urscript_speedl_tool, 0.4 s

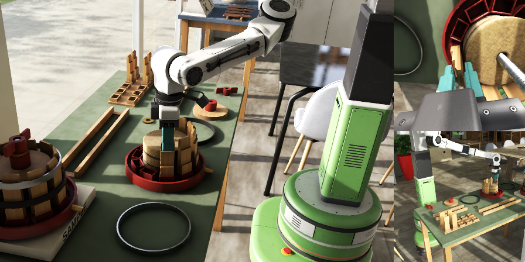R -42 557 974, 1 100 0, -10 0 99, 20. Base. Camera 692, 3 47 88, 100 -7 0

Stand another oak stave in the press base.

speedl(in_tool([0.001, 0.032, -0.127, -0.01, 0.01, -0.03]), a=5)
rq_move(190)
set_base([0.000, 0.000, 0.000])
